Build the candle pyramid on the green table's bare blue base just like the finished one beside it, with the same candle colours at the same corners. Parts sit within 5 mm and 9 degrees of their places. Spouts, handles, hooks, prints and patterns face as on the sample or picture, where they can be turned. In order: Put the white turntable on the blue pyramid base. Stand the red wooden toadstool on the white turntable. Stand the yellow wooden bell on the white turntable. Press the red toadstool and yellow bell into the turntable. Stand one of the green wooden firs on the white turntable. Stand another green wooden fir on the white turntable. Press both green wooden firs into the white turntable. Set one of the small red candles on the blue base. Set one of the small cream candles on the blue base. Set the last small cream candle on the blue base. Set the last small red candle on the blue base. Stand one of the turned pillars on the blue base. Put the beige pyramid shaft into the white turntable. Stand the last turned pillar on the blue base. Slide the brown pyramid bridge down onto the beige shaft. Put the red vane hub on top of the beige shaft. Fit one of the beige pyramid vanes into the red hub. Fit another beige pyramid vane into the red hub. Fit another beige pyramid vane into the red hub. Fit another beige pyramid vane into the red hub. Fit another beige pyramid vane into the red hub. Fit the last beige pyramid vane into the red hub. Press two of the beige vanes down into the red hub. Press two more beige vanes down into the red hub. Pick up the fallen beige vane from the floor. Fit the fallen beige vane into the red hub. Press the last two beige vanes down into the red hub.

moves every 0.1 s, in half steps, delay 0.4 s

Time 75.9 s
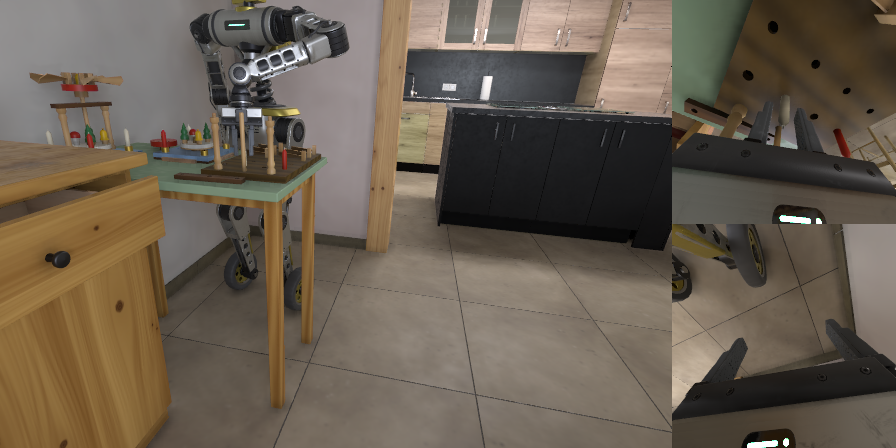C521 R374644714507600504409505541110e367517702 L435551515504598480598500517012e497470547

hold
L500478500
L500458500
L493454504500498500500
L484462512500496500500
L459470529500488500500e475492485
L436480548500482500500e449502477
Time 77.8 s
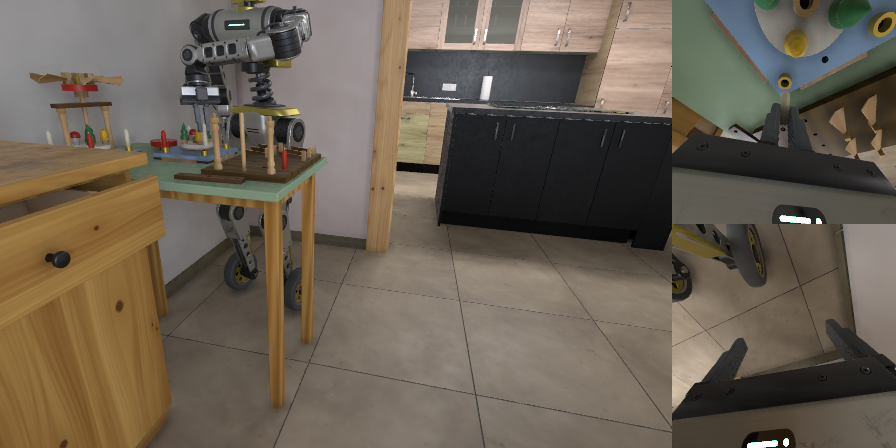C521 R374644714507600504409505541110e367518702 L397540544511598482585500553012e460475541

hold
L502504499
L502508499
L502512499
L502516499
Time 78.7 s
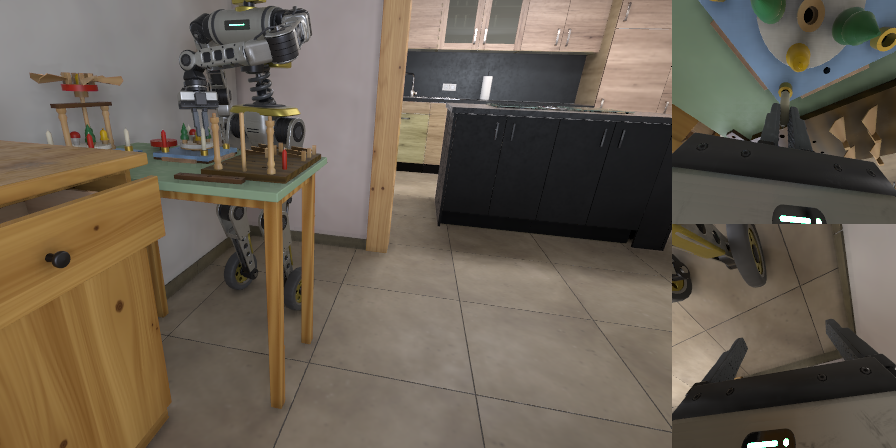C521 R374644714507600504409505541110e367517702 L396544545511598482584500554012e460477541

L505524501
hold
hold
L503510501
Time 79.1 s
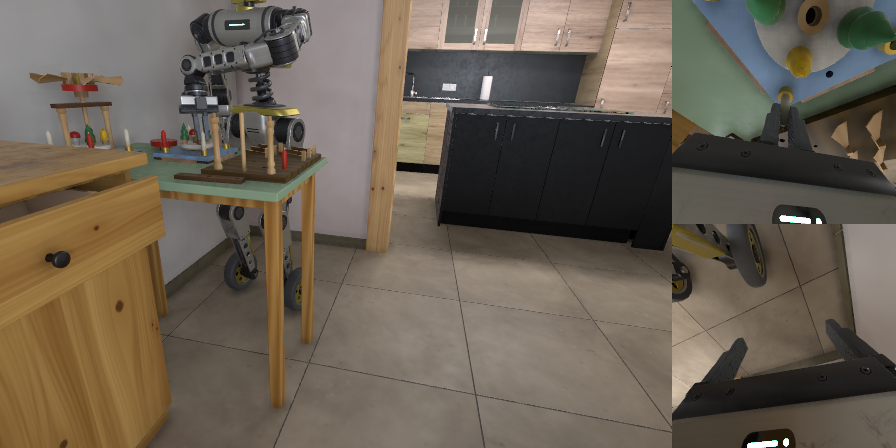C521 R374644715507600504409505541110e367517702 L396547545510598482585501553012e460478542

L500504500502500499516
L500502500
hold
hold
L500494500
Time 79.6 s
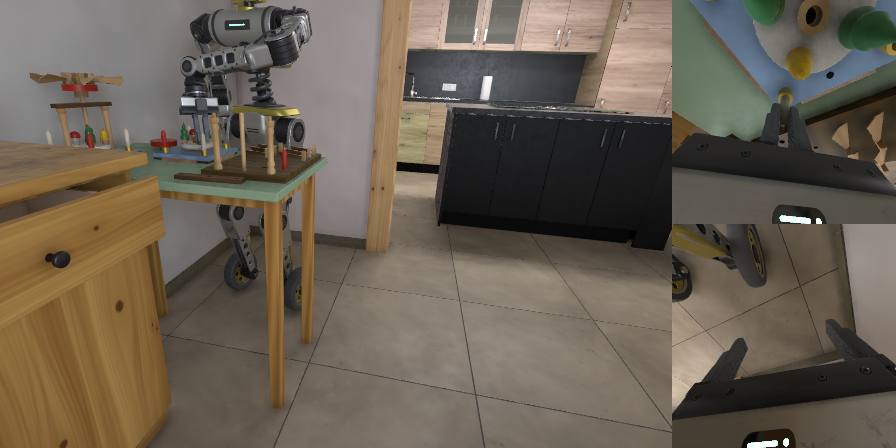C521 R374644714507600504409505541110e367518702 L396547545511598482585500553021e460478542

L500476500
L502456499
L505448497
L516454492
L545470477
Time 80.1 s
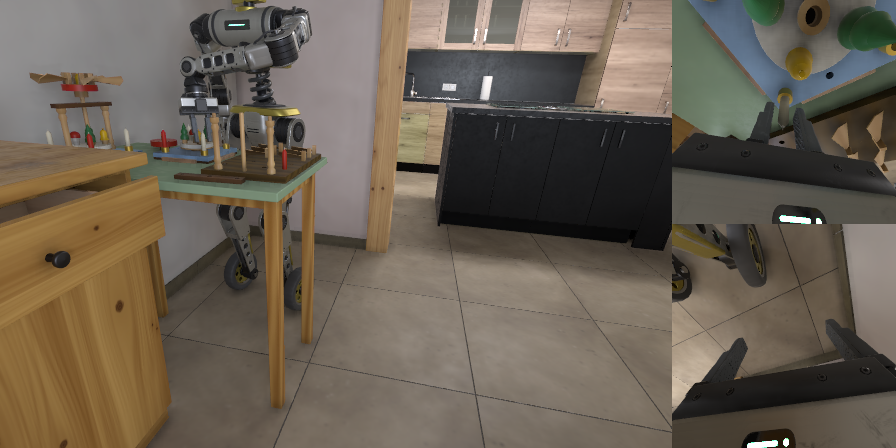C521 R374644715507600504409505541110e367517702 L396546545511598483585500553028e460477542

L574486460
L592498451
L601504447500500500503
L606506447
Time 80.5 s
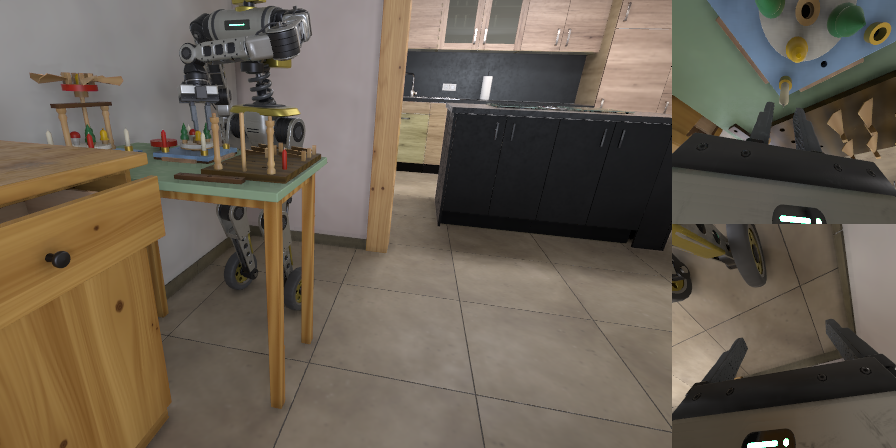C521 R374644715507600504409505541110e367517702 L399536544511598482585500553028e466472540

L606506447
L605508445
L605508445
L605508445
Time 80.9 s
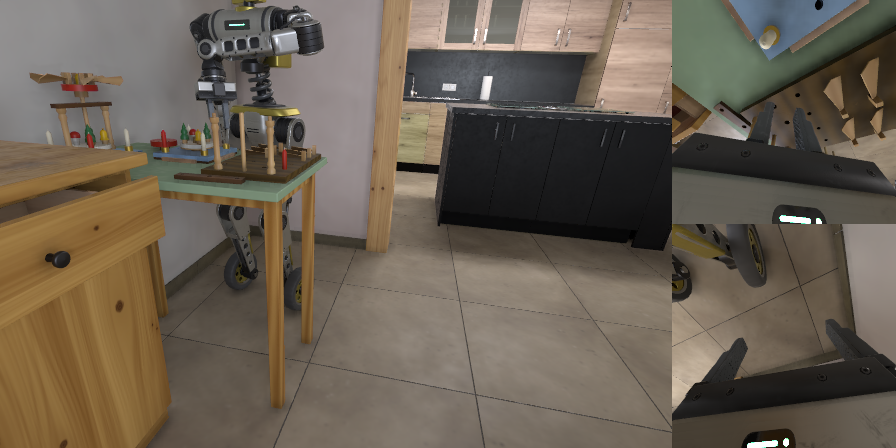C521 R374644714507600504409505541110e367517702 L419536533511598482585501553031e487469543

L603510446
L596512451
L585512455499500498500
L564512466
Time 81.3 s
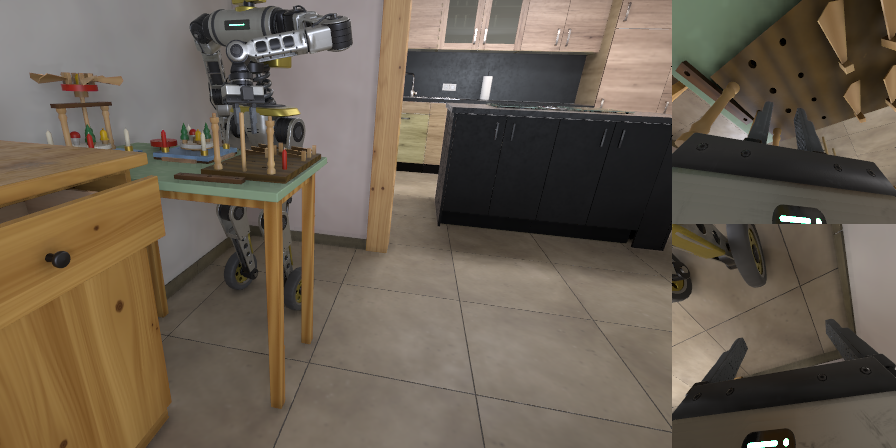C521 R374644714507600504409505541110e367517702 L442537520510598482585501553031e506465551

L540514481
L518508491
L505502497
hold
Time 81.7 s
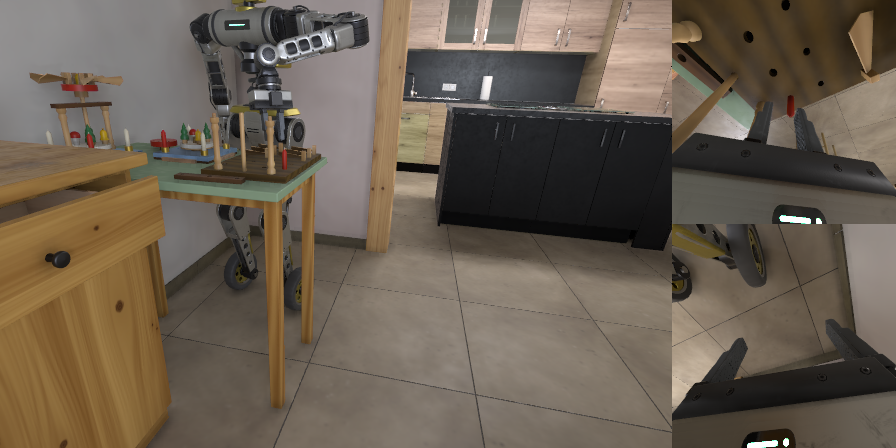C521 R374644714507600504409505541110e367517702 L462540510511598482585500553031e514463557

hold
L500522500
L500544500
L500550500
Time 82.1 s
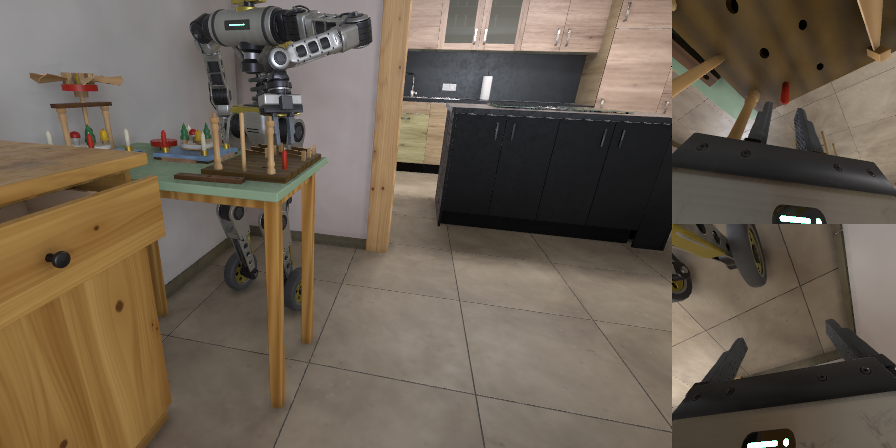C521 R374644714507600504409505541110e367517702 L466541508511598482585500553031e515463557

L499540498
L498524501
hold
hold
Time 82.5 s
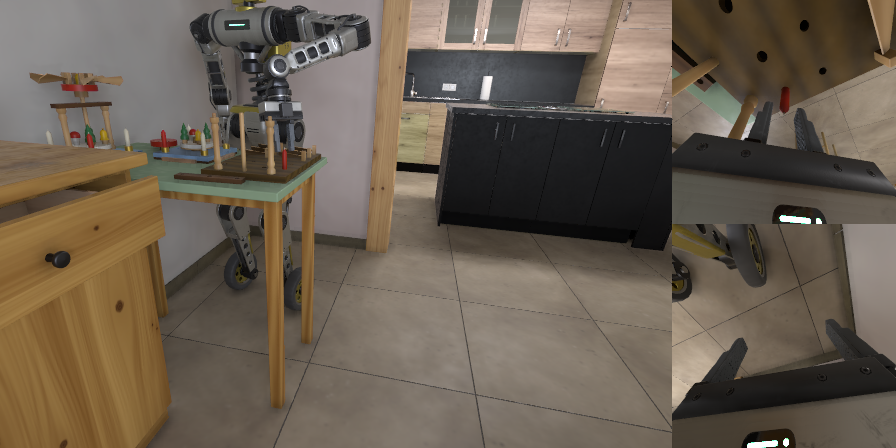C521 R374644714507600504409505541110e367517702 L466548508511598482585500553031e513465556

L500498500501500502469
hold
L502500499500500500500
hold
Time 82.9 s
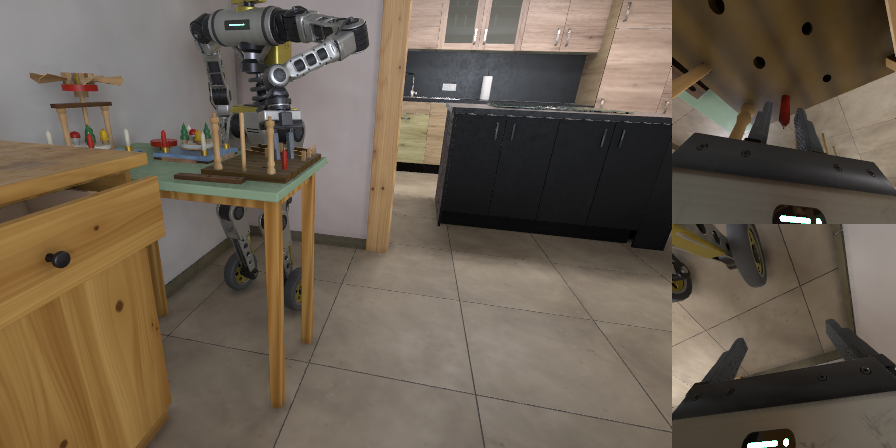C521 R374644714507600504409505541110e367517702 L466551508511598482585500553031e512466556

hold
hold
hold
hold
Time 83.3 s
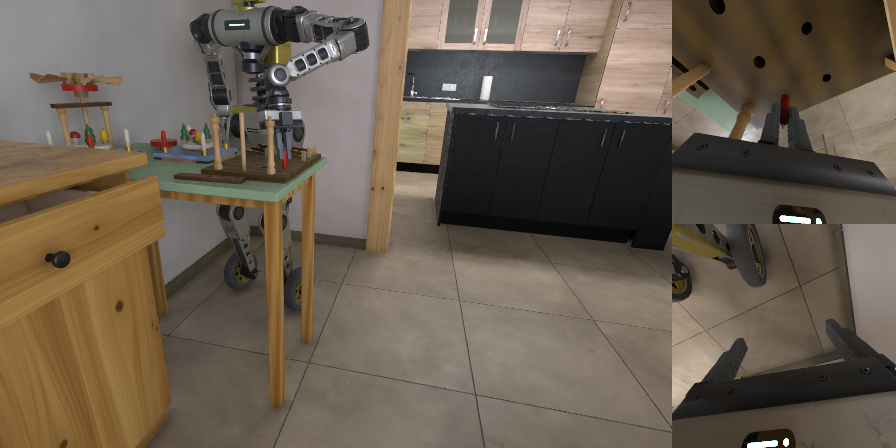C521 R374644714507600504409505541110e367517702 L466551508511598482585500553012e512466556

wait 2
L502480499
L498456501e508478502
L484444517500496500500
L467444539500494500500
L446458561502490499500
L432472577502488499500
L424484584500486500500
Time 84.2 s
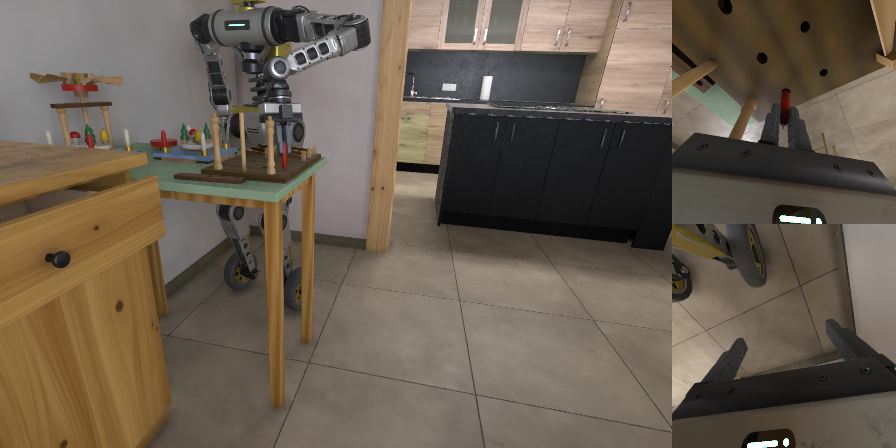C521 R374644714507600504409505541110e367517702 L464544509511598482584500554012e514463557

L424490586500486500500
L424496586500486500500
L424500586500486500500
L424502586501486502500e426522463
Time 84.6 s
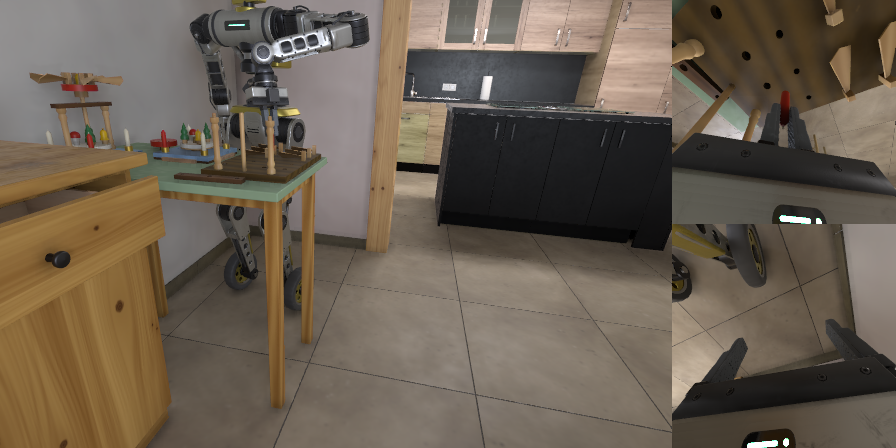C521 R374644714507600504409505541110e367517703 L451537525513598483579500561012e511463554

L424504586501486502500e418526466
L425504585500486500500
L425506585500486500500
L424506586500486500500
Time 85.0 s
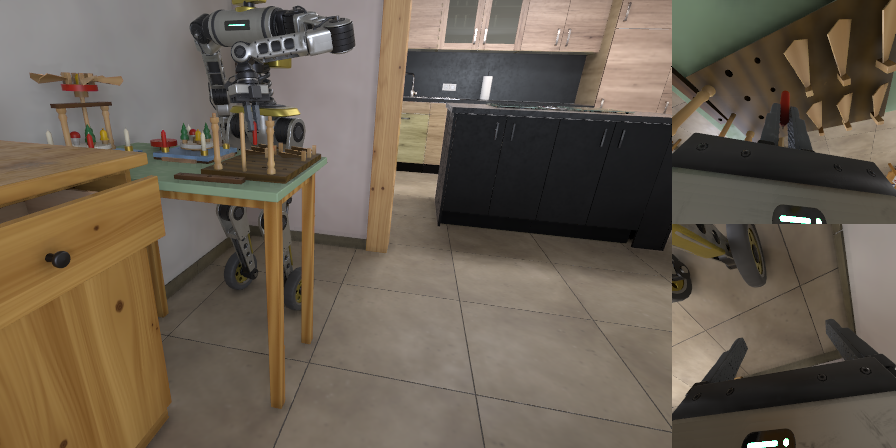C521 R374644715507600504409505541110e367517703 L435536544514598485572500569012e497469547

L424508584500486500500
L430510578501486502500
L439512570501488502500e405512506
L457516549501492502500e430500505
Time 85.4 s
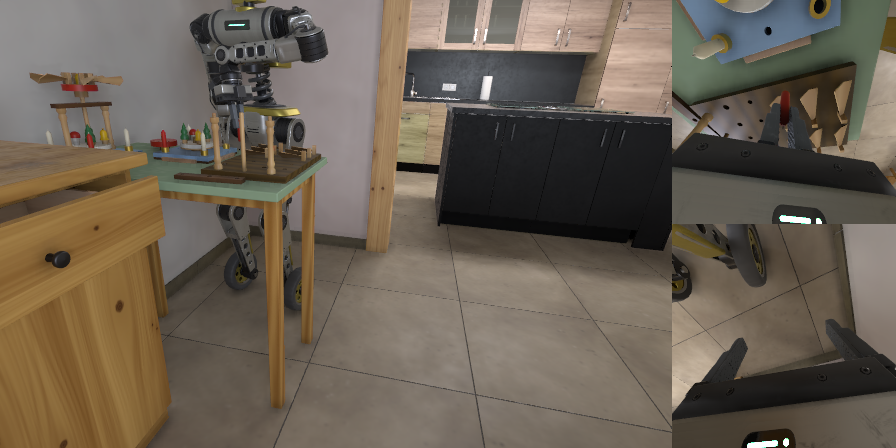C521 R374644715507600504409505541110e367517702 L418537563516598486565500576012e475477542

L474516527
L488512512502498499500
hold
L500500500500500500500
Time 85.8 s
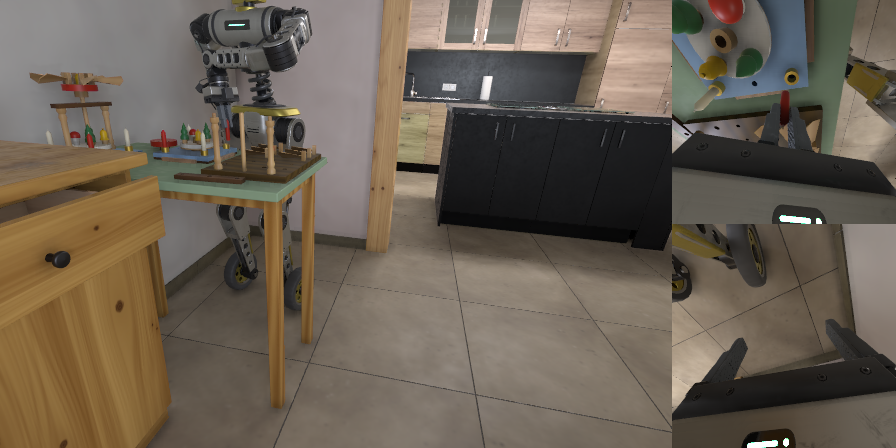C521 R374644714508600504409505541110e367517702 L406540578517598487558501581012e455481543

hold
hold
L502504499
L502506499
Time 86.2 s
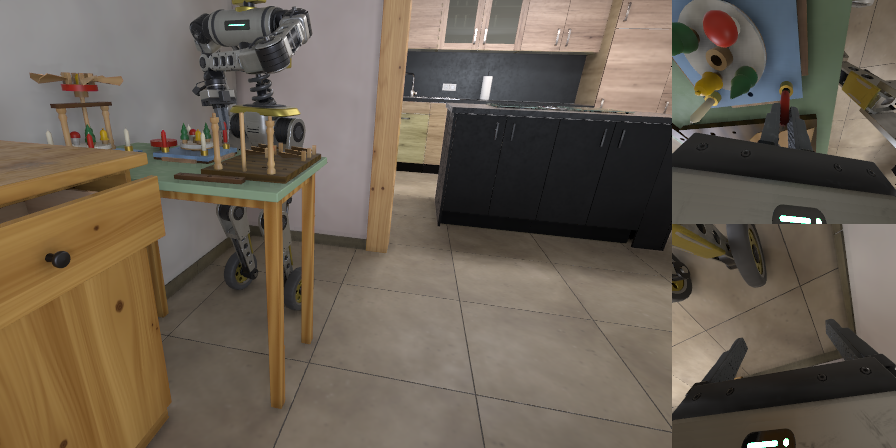C521 R374644714507600504409505541110e367517702 L404541579517598488558500582012e453482544

L501510502499500503500
L500514500
L500520500500500500500
L500524500
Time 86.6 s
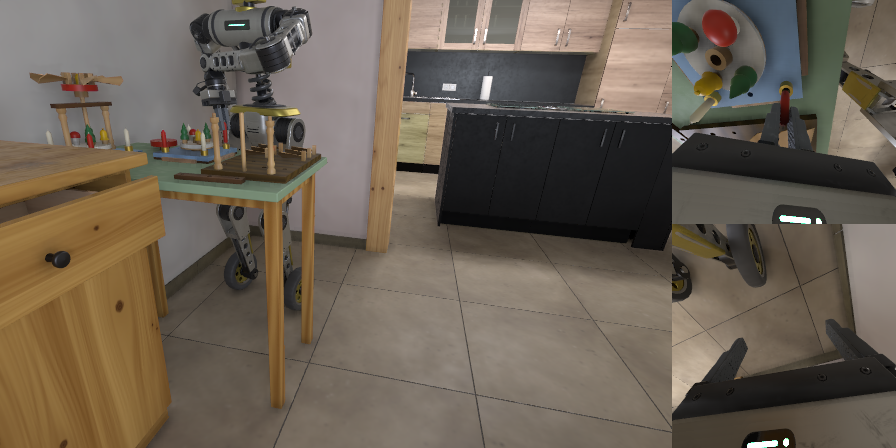C521 R374644715507600504409505541110e367517702 L404542579517598488558500582012e454483544

L503528501
L504528500
L504524500
hold
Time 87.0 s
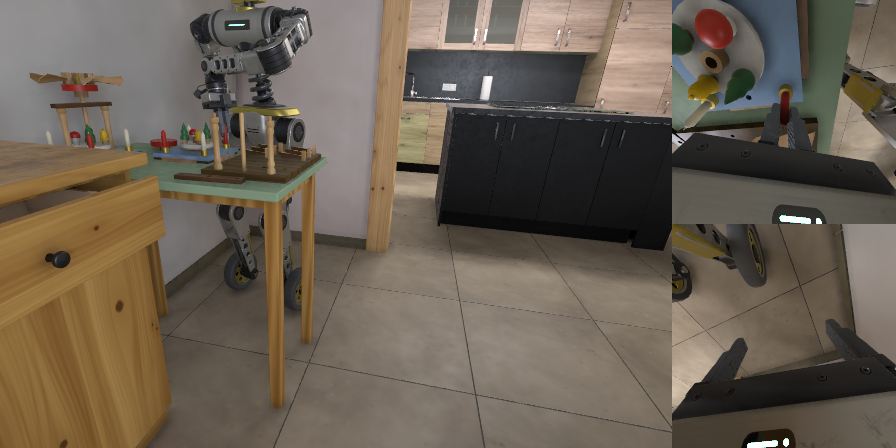C521 R374644715507600504409505541110e367517702 L404545579516598487558501582012e454484545

hold
L503510501
L502504499500500500516
L502502499
L500500500
hold
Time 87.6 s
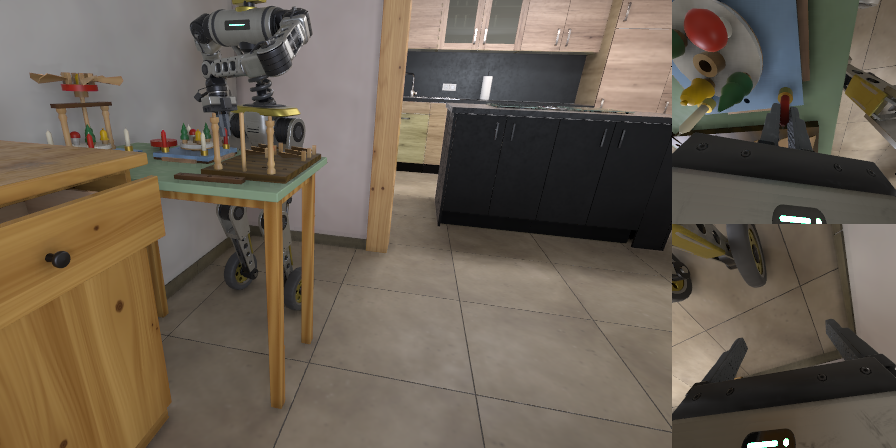C521 R374644714507600504409505541110e367518702 L404547579516598487558501581012e454485545

L500494500
L501474497
L500450493500498500500
L504426476503496501500e513450478
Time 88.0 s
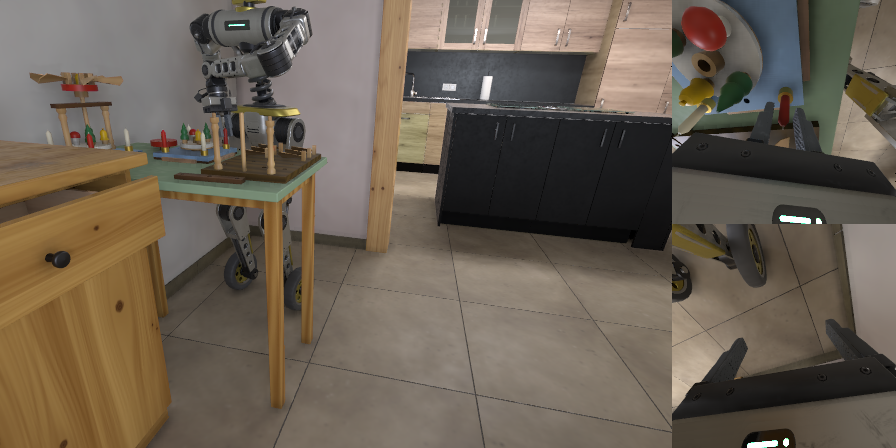C521 R374644714507600504409505541110e367517702 L405547579516598487558501581028e454485545

L510410452504494502500e532424471
L516414427503490505500e557424475
L520430410503486505500
L524450397504484507500
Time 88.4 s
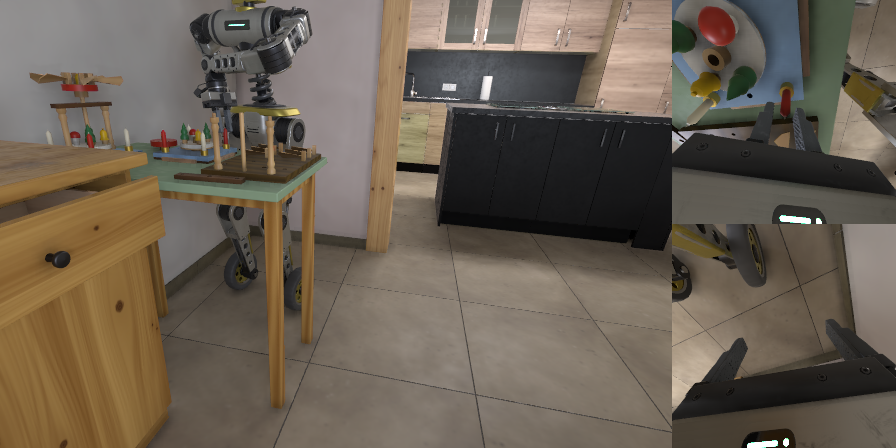C521 R374644715507600504409505541110e367517703 L405540578516598488557501582028e455479542

L524464389504484507512
L525476387504484507500
L525484384504484507500
L524488382502482508500
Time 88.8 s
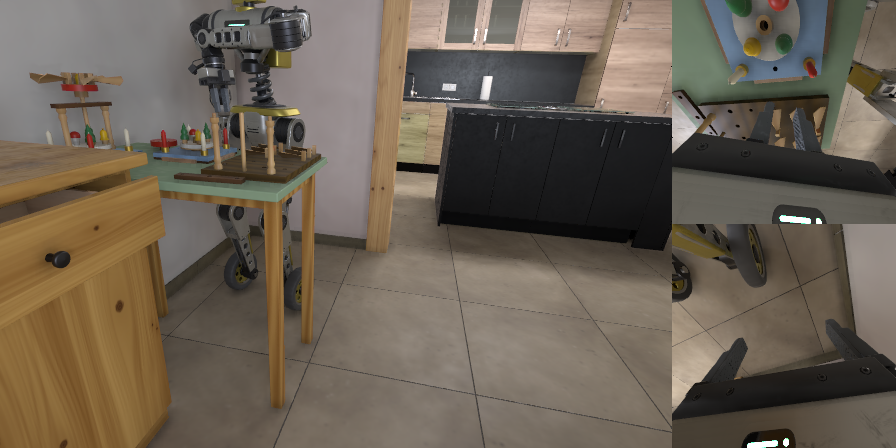C521 R374644714507600504409505541110e367517702 L408522561513599492550501587028e470466539

L525490384501482509500
L525492384501484509500
L524494385502484508500
L521500400502484508500
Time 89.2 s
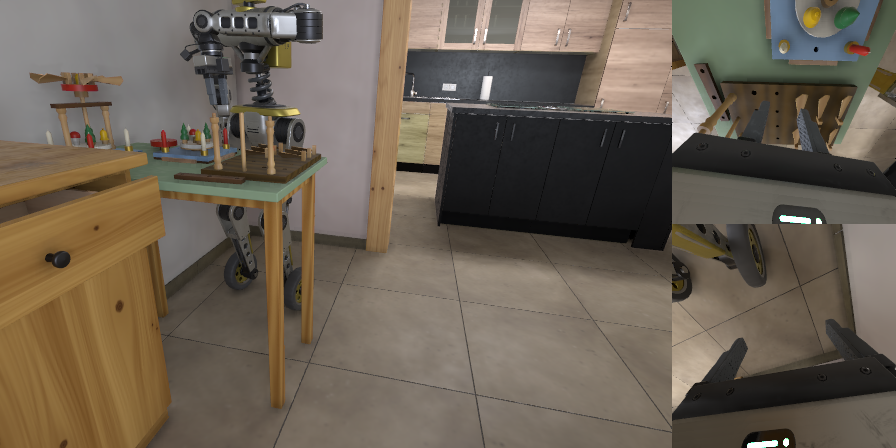C521 R374644714507600504409505541110e367517702 L413517536508600497539500592040e482462540

L516506422500488507500
L509516453499494503500
L503524477
L501518495
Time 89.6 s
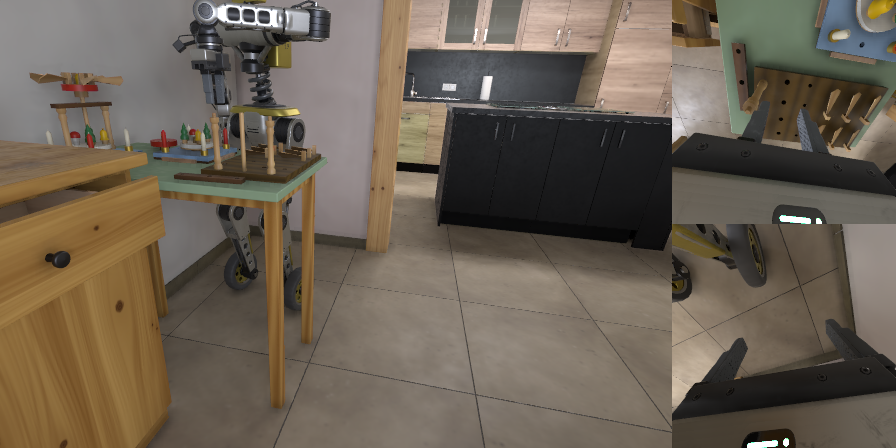C521 R374644715507600504409505541110e367517702 L418516511502600500526500596040e483461540

L500506500
L498502501498498501500
L498502501
L500500500500500500500
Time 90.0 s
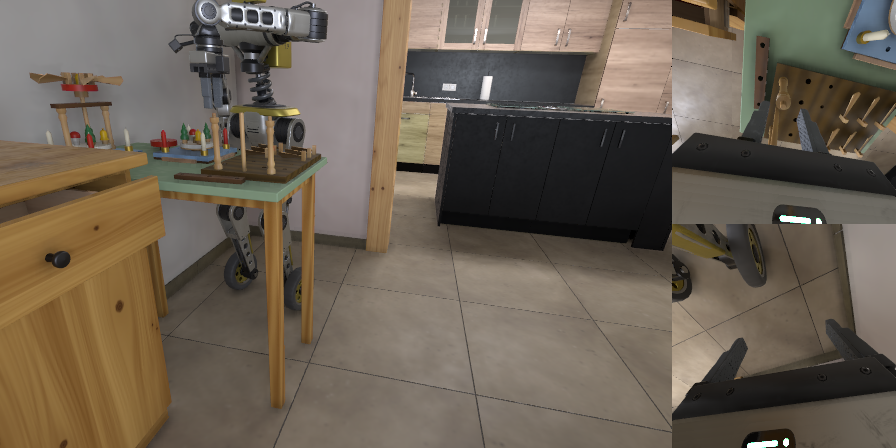C521 R374644715507600504409505541110e367517702 L420519502500600500522500597040e482463540

hold
hold
L500522500
L498544501
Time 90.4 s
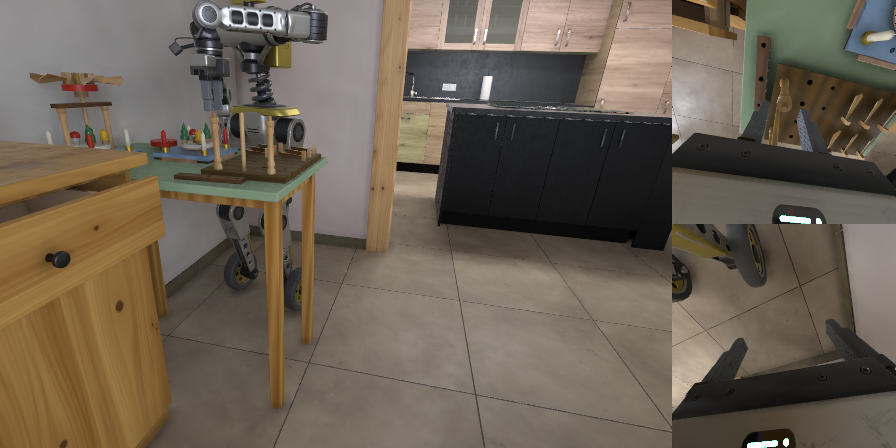C521 R374644714507600504409505541110e367517702 L420520502499600500522501598040e482463540

L501548502
L500538500
L500522500
hold
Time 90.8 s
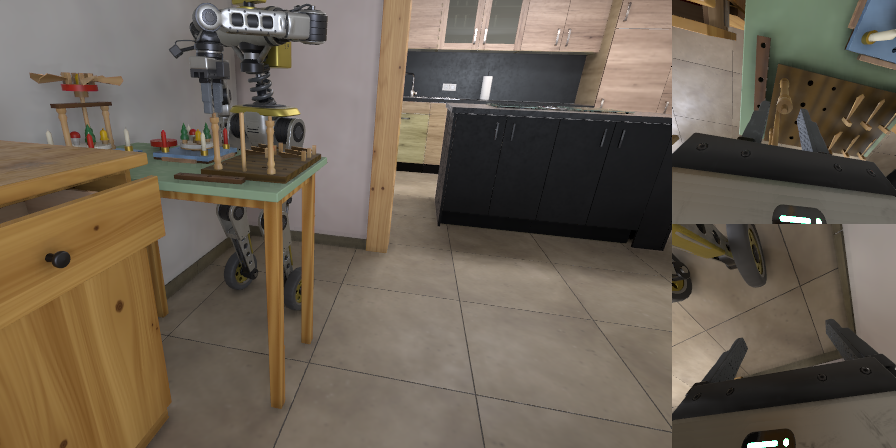C521 R374644714507600504409505541110e367517702 L420524502499600500522500598040e482465540

hold
L501500502502500499460
hold
hold
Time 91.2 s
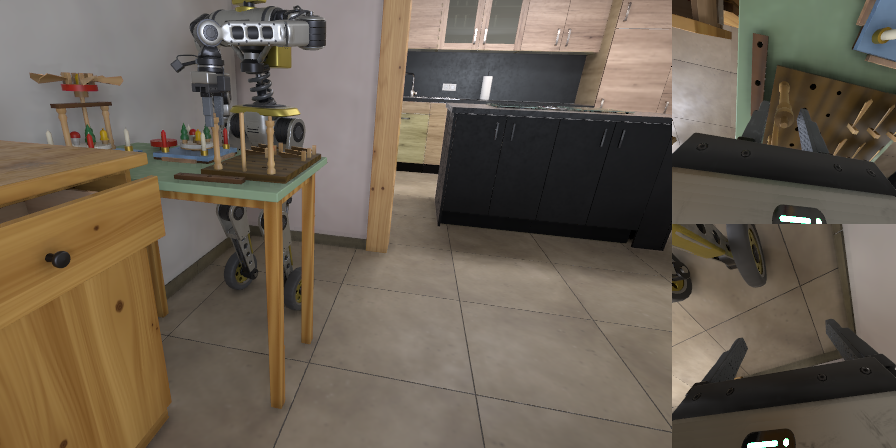C521 R374644714507600504409505541110e367517702 L420529502499600500522500598040e481467540

hold
hold
hold
L498480501
L495460503
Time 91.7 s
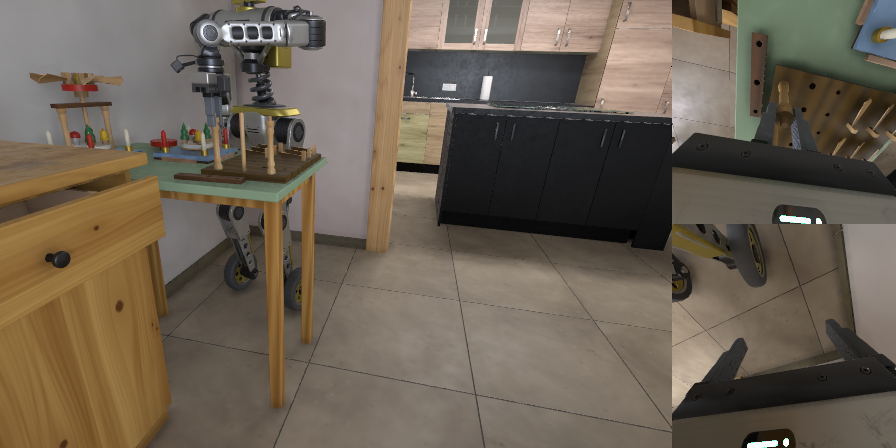C521 R374644714507600504409505541110e367517702 L420529502500600500522500598021e481467540

L480450521
L463450543
L447450563
L436450576e471478492
L431452582
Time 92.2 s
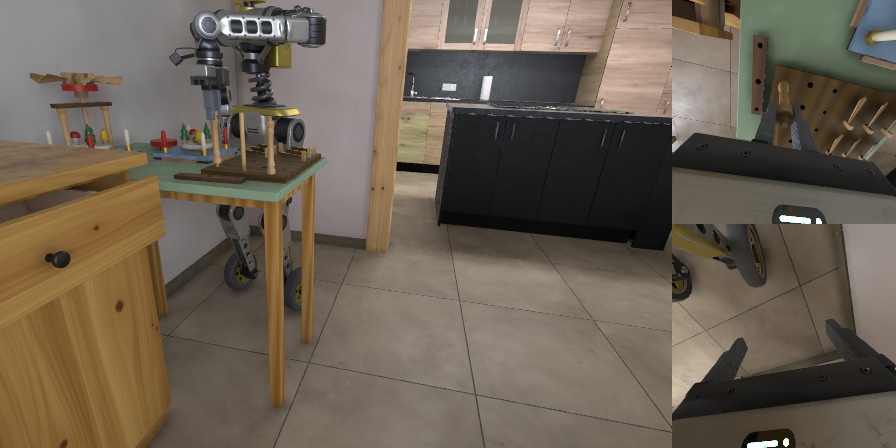C521 R374644714507600504409505541110e367517702 L418523504500600500522500598021e481464540

L432452584
L432452584
L431454582
L429456583
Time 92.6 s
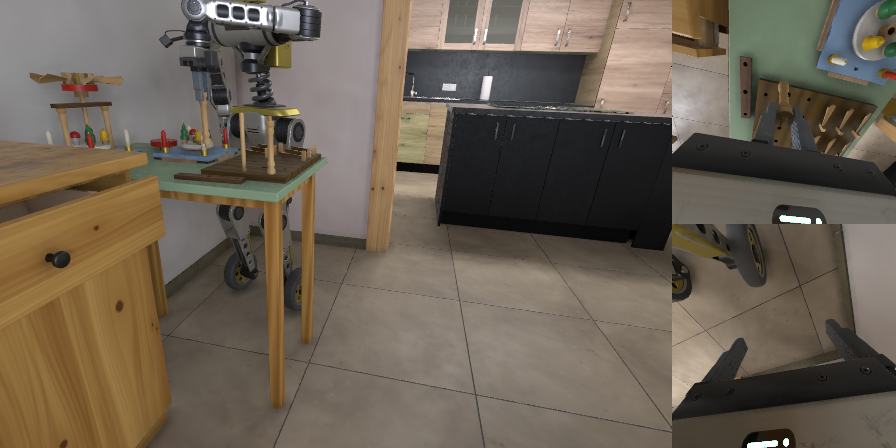C521 R374644715507600504409505541110e367517702 L405512520500600500522500598021e475460538

L429458583
L428466586
L427478587
L427498587
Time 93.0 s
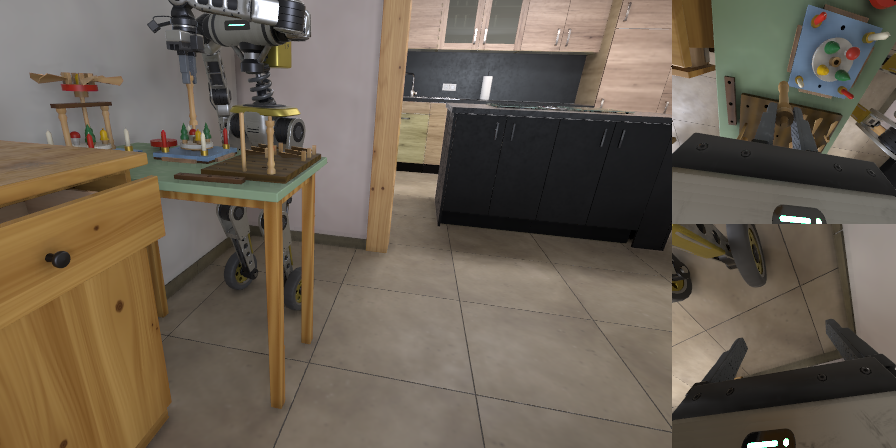C521 R374644714507600504409505541110e367517702 L391502538500600500522500598021e462457538

L430522585
L440556571
L455582553
L472594531
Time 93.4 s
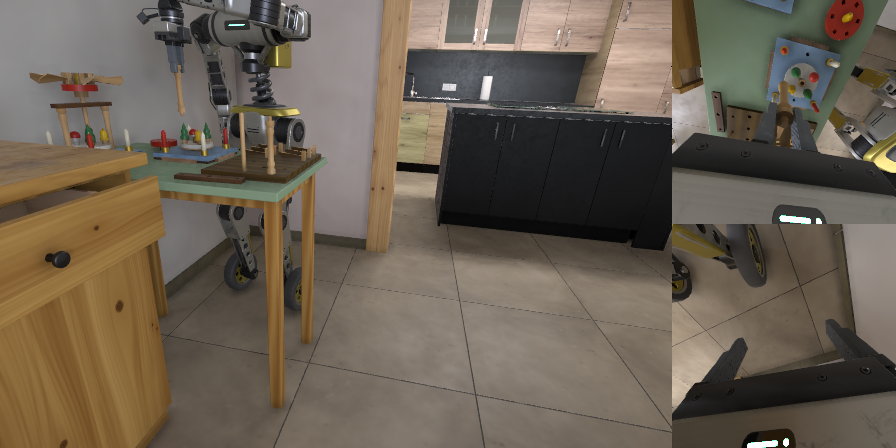C521 R374644714507600504409505541110e367517702 L375497558500600500522500598021e444454540

L486592516
L496572505
L498548501
L500522500
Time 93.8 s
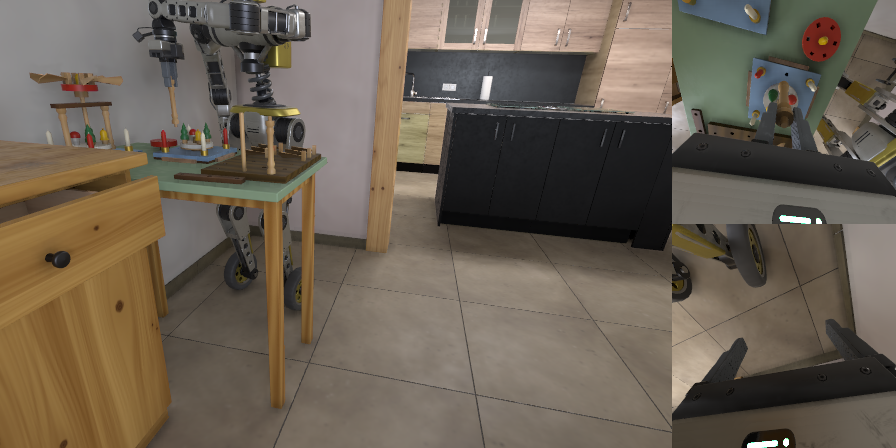C521 R374644714507600504409505541110e367517702 L365515570500600500522500598021e432462545

hold
L502500499
hold
hold
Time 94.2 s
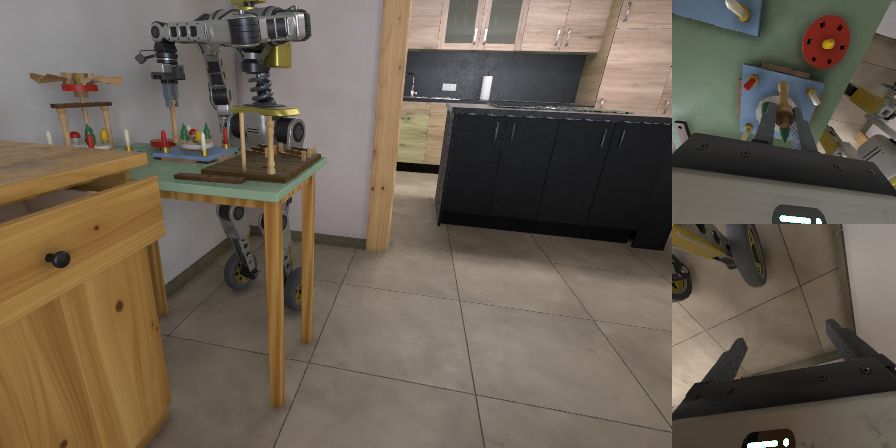C521 R374644714507600504409505541110e367517702 L364524571500600500522500598021e432467546

L500504500
L500508500502500499500
L500512500
L500514500
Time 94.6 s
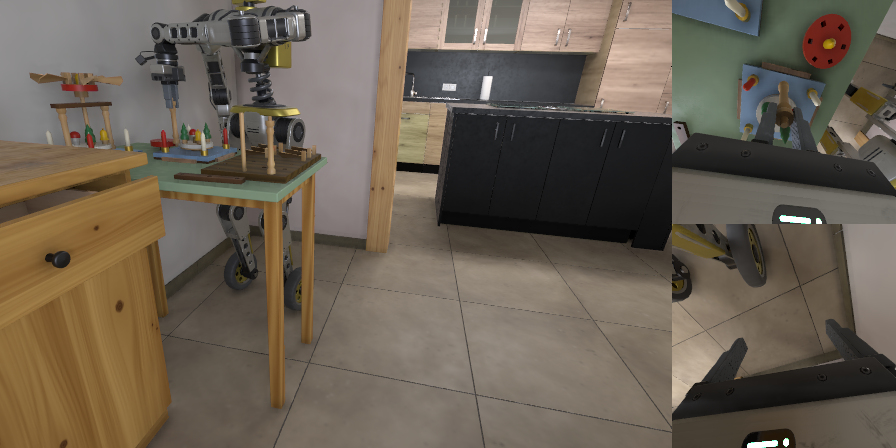C521 R374644715507600504409505541110e367517702 L364524570500600500522500598021e432467546

L500520500
L503524501
L503530501
L505532501
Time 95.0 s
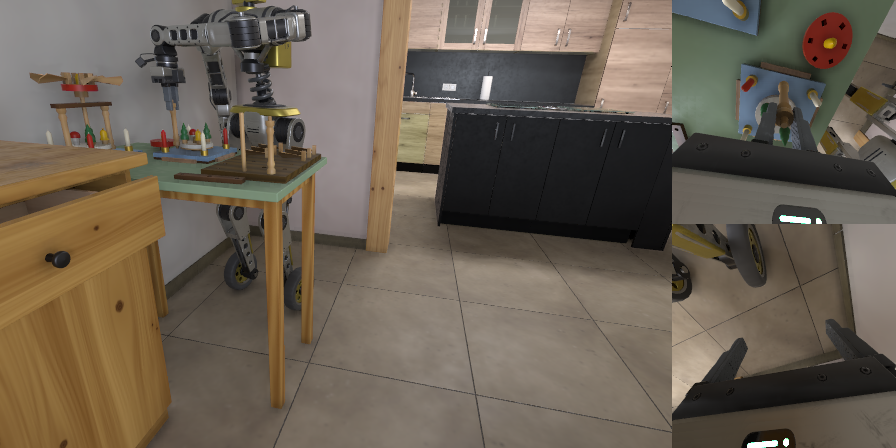C521 R374644714507600504409505541110e367517702 L364527570500600501522499598021e432469547

L505528501
hold
hold
L503516501
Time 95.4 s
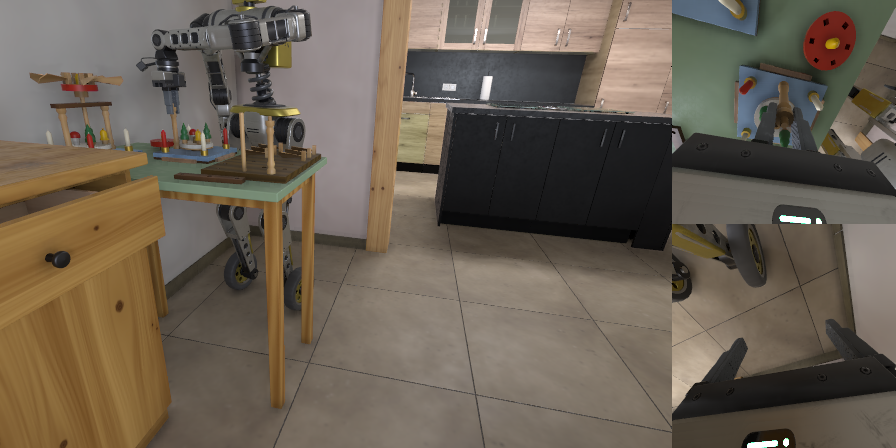C521 R374644715507600504409505541110e367517702 L364529571500600501522499598021e433470547

L502504499502500499516
L502502499
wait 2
L498496501
L500476500
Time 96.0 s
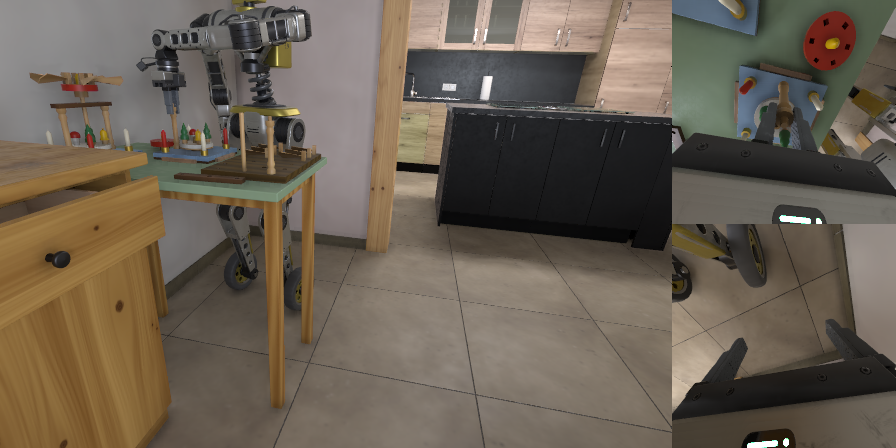C521 R374644714507600504409505541110e367518702 L364529570500600501522499598037e433470547

L502456496
L519450481
L540458462
L565470437
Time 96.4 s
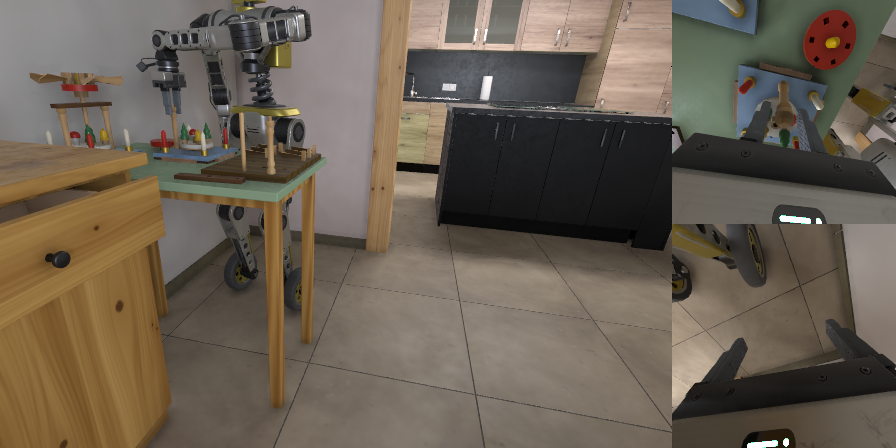C521 R374644715507600504409505541110e367517702 L364528571500600501522499598037e433469547

L581480422
L589486415
L591492414499500498491
L591496414
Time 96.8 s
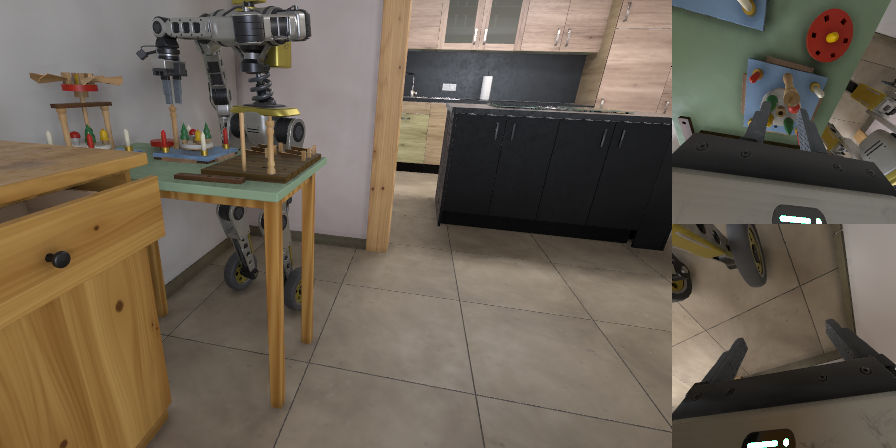C521 R374644715507600504409505541110e367517702 L370519565500600501522499598037e442464542

L589496415
L589498415
L591500414
L591502414
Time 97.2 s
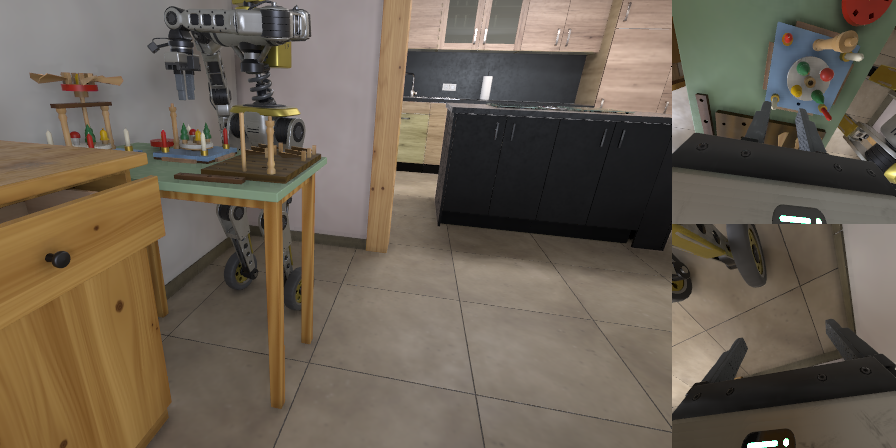C521 R374644714507600504409505541110e367517702 L389516546500600501522499598028e464462538

L589502415
L589502415
L589504415
L585506420
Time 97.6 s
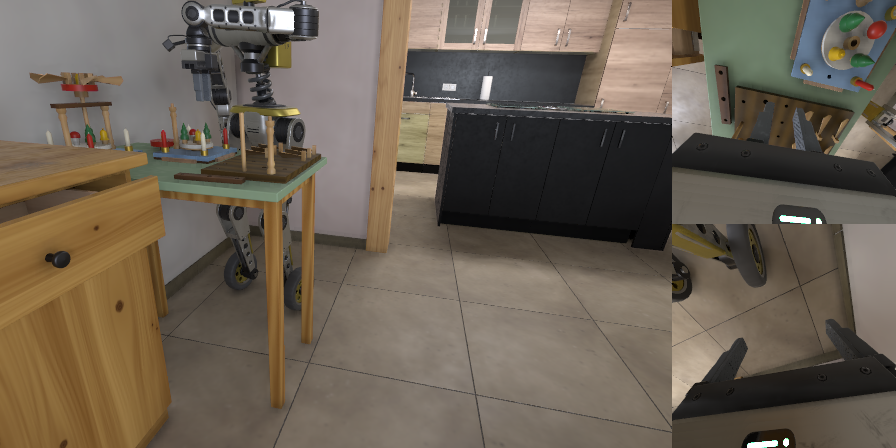C521 R374644714507600504409505541110e367517702 L409515527500600501522499598028e482461540

L576508428
L557510447
L536512466
L516508483
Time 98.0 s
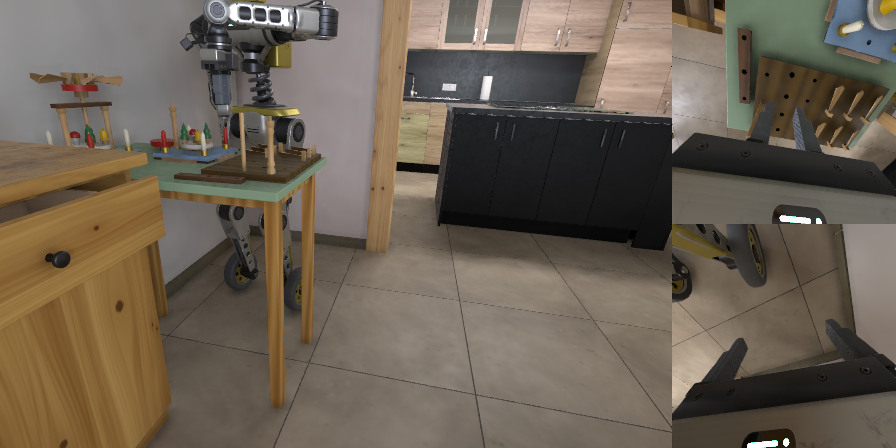C521 R374644714507600504409505541110e367517702 L430516506500600501522499598028e492460543

hold
L500500500498500501500
hold
hold
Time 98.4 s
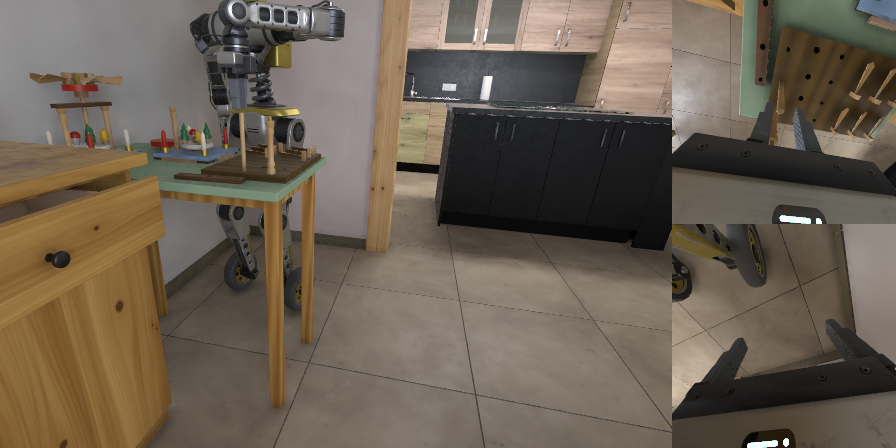C521 R374644714507600504409505541110e367517702 L439518498500600501522499598028e494461544

L500516500
L498534501
L499550503e497508499
L500556500499500498500e496512500
